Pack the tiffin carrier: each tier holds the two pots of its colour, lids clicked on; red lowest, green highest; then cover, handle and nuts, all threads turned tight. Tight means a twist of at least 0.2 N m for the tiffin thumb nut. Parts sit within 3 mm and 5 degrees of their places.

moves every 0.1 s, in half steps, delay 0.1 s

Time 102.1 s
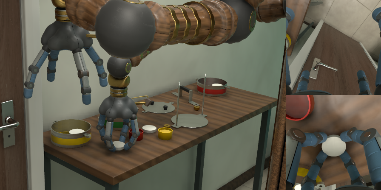C519 R483674631500600500459500409047t500468679i534500679m500535679r467500678e547575709 L452598552500600500556500417195t500610679i610500679m500390679r390500679e494539458

R506482502
R510464504
R529444515i460500475
R551432532e528460547
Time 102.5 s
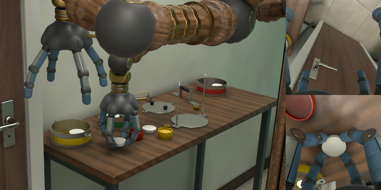C519 R486667632500600500459500409046t500469678i533500678m500534679r467500678e549571712 L452598552500600500556500417195t500610679i610500679m500390679r390500679e494539458

R578438549e547458564
R596452560e565468573
R607468566e577476575
R609480566e583480571
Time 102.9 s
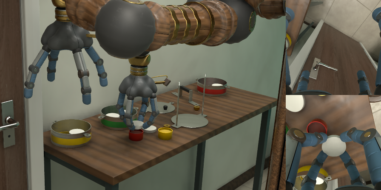C519 R502657643499600500459499409046t500469678i533500678m500534679r467500678e558565725 L452598552500600500556500417195t500610679i610500679m500390679r390500679e494539458

R603490562
R592500554
R568510539
R541512524
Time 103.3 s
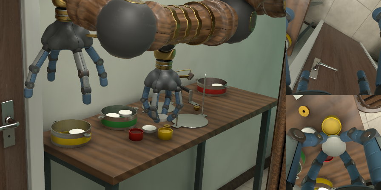C519 R523656656499600499459499409046t500469678i533500678m500534679r467500678e578562740 L452598552500600500556500417195t500610679i610500679m500390679r390500679e494539458

R520510509
hold
R502500500
hold
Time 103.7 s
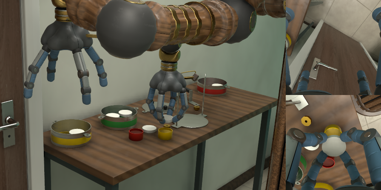C519 R526657658500600500459500409046t500469678i533500678m500534679r467500678e583563742 L452598552500600500556500417195t500610679i610500679m500390679r390500679e494539458

hold
hold
hold
R502500502
hold
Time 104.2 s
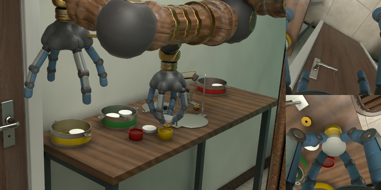C519 R526657658500600500459500409046t500469678i533500678m500534679r467500678e583563742 L452598552500600500556500417195t500610679i610500679m500390679r390500679e494539458

hold
hold
R504514500
R504530502t500528484m500458473e496510496
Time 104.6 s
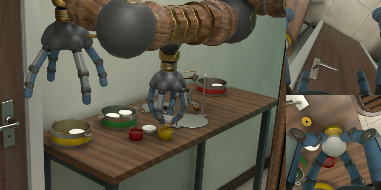C519 R526659658501600500459500409046t500469678i533500678m500534679r467500678e583564742 L452598552500600500556500417195t500610679i610500679m500390679r390500679e494539458

R504536502e496516494
R502534502502500502500e498520496
R502528500
R504520500
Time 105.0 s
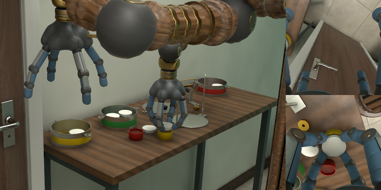C519 R526666658500600500459500409046t500469678i533500678m500534679r467500678e582566741 L452598552500600500556500417195t500610679i610500679m500390679r390500679e494539458

R504514500
R502514500
R502516502
R502522502t500529483m500459475
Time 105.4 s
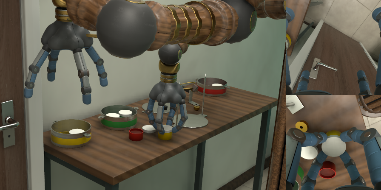C519 R526668658500600501459500409046t500468678i533499678m500534678r468500678e582568741 L452598552500600500556500417195t500610679i610500679m500390679r390500679e494539458

hold
hold
hold
hold
